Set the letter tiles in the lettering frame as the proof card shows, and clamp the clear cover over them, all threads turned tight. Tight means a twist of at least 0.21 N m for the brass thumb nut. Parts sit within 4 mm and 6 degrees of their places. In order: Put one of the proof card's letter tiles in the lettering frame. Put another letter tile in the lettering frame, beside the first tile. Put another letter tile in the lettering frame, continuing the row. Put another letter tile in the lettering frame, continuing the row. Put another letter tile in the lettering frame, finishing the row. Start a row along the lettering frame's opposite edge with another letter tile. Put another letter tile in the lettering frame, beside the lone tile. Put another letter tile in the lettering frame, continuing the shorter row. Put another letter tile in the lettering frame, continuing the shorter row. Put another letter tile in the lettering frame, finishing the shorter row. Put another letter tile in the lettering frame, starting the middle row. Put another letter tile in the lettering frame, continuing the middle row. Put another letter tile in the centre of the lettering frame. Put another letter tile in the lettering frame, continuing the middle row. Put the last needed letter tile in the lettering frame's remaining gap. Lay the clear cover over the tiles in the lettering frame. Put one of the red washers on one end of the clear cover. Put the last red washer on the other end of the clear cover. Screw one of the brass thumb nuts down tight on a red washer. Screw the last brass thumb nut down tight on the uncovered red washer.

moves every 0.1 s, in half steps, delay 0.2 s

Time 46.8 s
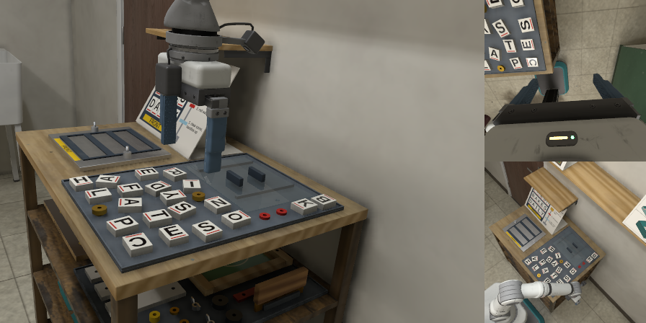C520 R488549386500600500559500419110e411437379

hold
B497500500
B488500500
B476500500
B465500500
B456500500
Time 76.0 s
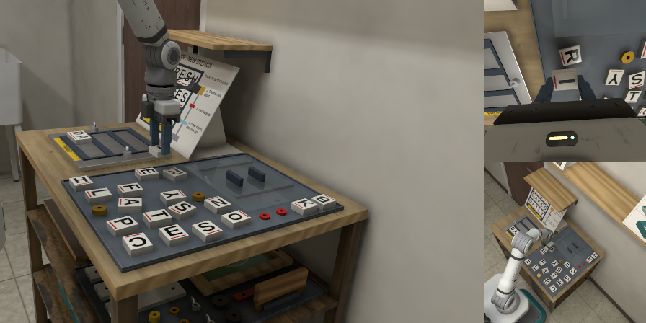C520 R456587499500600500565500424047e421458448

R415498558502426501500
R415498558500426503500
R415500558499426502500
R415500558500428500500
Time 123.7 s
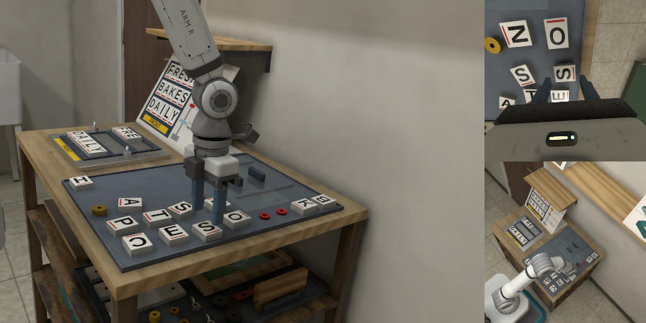C520 R493595431500600500564500423056e446458415

hold
hold
R502514501
R502528504
R502534504
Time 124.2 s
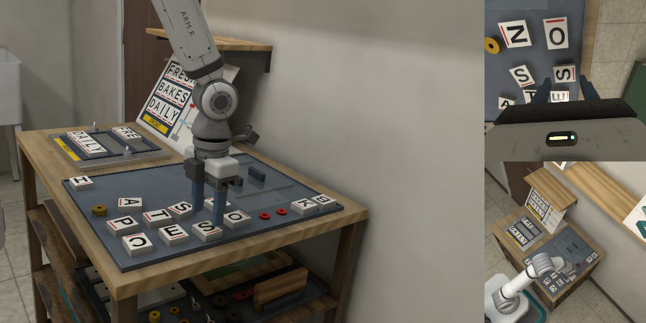C520 R493596431500600500564500423056e447458415

R502528501
R500518500
R500510500
R500504500
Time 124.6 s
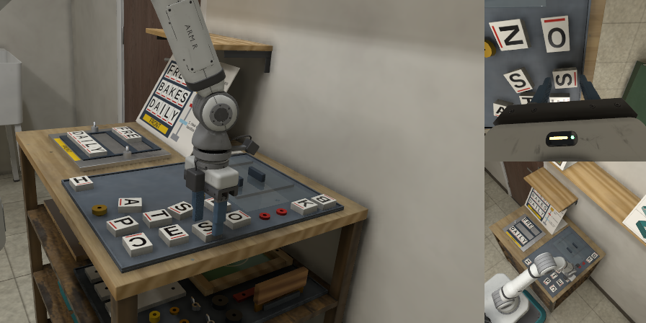C520 R493602432500600500564500423056e450462416

hold
R500498500500500500483
hold
R500500500
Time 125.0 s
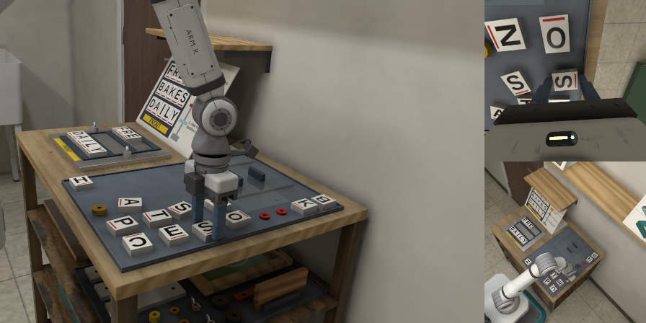C520 R493603432500600500564500423056e451463416

hold
hold
hold
R500478500
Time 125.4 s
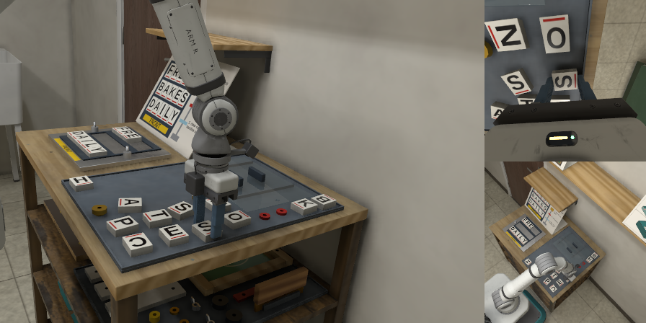C520 R493603432500600500564500423047e451462416

R498454506500502500500
R484432533500504500500
R466430565500510500500
R452446595500522500500
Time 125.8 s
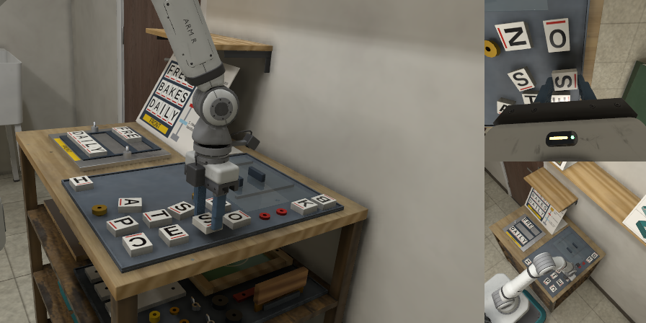C520 R493597433500600500563500422047e448460416

R442470610500534500500
R439488618502544501500
R439496620502552501500
R439500620502556501500
